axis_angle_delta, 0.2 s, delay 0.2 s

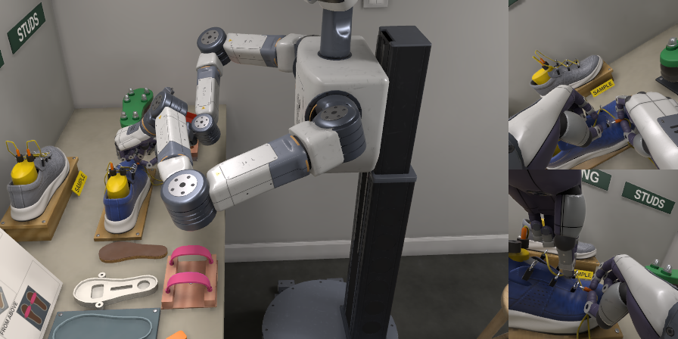R 578 -93 75, 60 28 -75, 79 -33 51, 0, tips 18 35 107, 20 51 108, 6 44 64, -10 43 57, -22 41 52. L 573 -43 124, 10 -21 -97, -99 5 -11, 4, tips 15 -33 124, 16 -60 125, 7 -43 74, -10 -40 66, -21 -39 60. Base. Camera 272 1180 870, -2 -84 -54, -100 3 -1

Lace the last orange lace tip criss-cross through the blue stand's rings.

right position: 0.1 0.2 0.0; rotation: 0.29 -0.41 -0.86 0.6; gripper: 0.0; thumb: 0.0 0.3 -0.2; index: 0.0 -0.4 -0.3; middle: 0.0 0.0 0.1; ring: 0.0 -0.1 0.1; little: 0.0 0.0 0.0
left position: 0.0 -0.1 -0.1; rotation: 0.81 -0.53 0.25 0.1; gripper: 0.4; thumb: 0.0 0.0 0.0; index: 0.0 0.0 0.0; middle: 0.0 0.0 0.0; ring: 0.0 0.0 0.0; little: 0.0 0.0 0.0
